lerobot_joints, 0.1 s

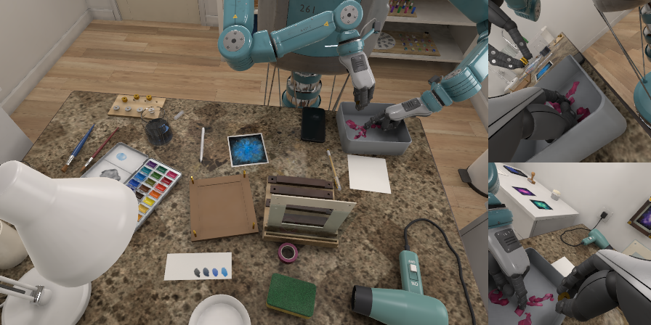R joints 67 0 -82 115 25 -95 85, 365 134 128, -6 20 -98, 95 31 0, 7, tips 14 34 125, 25 55 126, 7 58 127. L joints 7 64 -23 118 88 -53 -54, 348 250 8, 2 -7 -100, -24 97 -7, 0, tips 32 -78 94, 29 -111 121, 6 -40 64. Torso joints 257. Base. Camera 1035 -75 672, -59 -11 -80, -17 98 0
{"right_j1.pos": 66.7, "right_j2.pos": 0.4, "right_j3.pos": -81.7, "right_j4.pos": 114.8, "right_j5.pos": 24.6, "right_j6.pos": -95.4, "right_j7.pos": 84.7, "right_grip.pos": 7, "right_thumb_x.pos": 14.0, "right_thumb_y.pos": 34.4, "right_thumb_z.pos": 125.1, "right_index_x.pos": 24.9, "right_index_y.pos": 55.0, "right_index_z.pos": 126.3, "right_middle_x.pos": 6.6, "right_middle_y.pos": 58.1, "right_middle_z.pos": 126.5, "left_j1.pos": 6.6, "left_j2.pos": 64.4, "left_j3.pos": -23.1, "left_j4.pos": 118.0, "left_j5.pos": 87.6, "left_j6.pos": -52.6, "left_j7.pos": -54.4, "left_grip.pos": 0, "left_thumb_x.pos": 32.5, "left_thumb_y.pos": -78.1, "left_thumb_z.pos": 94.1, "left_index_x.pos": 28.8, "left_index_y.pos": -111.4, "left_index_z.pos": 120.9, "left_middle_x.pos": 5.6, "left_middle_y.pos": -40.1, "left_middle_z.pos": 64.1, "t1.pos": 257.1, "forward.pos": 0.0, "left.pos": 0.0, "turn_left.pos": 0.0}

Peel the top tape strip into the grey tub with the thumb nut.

{"right_j1.pos": 67.7, "right_j2.pos": 0.0, "right_j3.pos": -80.0, "right_j4.pos": 115.6, "right_j5.pos": 26.1, "right_j6.pos": -97.1, "right_j7.pos": 84.1, "right_grip.pos": 0, "right_thumb_x.pos": 15.5, "right_thumb_y.pos": 49.8, "right_thumb_z.pos": 120.2, "right_index_x.pos": 22.3, "right_index_y.pos": 45.9, "right_index_z.pos": 123.2, "right_middle_x.pos": 6.2, "right_middle_y.pos": 49.0, "right_middle_z.pos": 122.5, "left_j1.pos": 6.9, "left_j2.pos": 64.4, "left_j3.pos": -23.5, "left_j4.pos": 118.1, "left_j5.pos": 86.3, "left_j6.pos": -52.9, "left_j7.pos": -53.6, "left_grip.pos": 0, "left_thumb_x.pos": 32.2, "left_thumb_y.pos": -78.1, "left_thumb_z.pos": 94.3, "left_index_x.pos": 27.8, "left_index_y.pos": -105.6, "left_index_z.pos": 122.6, "left_middle_x.pos": 5.6, "left_middle_y.pos": -39.5, "left_middle_z.pos": 64.3, "t1.pos": 256.9, "forward.pos": 0.0, "left.pos": -0.1, "turn_left.pos": 0.0}
